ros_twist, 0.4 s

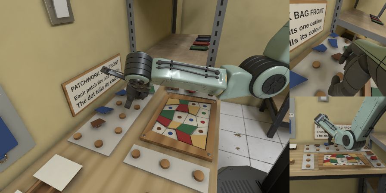R 669 -135 31, 29 -16 -94, -35 -94 6, 24, tips 22 26 128, 22 86 131, 8 53 90, -13 48 80. Base. Camera 606 403 384, 2 -85 -53, -100 1 -4

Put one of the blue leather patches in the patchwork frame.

twist: {linear: {x: 0.186, y: 0.028, z: -0.009}, angular: {x: -0.04, y: -0.24, z: -0.11}}
gripper: {position: 0.024}
thumb: {thumb_x: 0.000, thumb_y: 0.000, thumb_z: 0.000}
index: {index_x: 0.000, index_y: 0.000, index_z: 0.000}
middle: {middle_x: 0.000, middle_y: 0.000, middle_z: 0.000}
ring: {ring_x: 0.000, ring_y: 0.000, ring_z: 0.000}
cmd_vel: {linear: {x: 0.000, y: 0.000}, angular: {z: 0.000}}
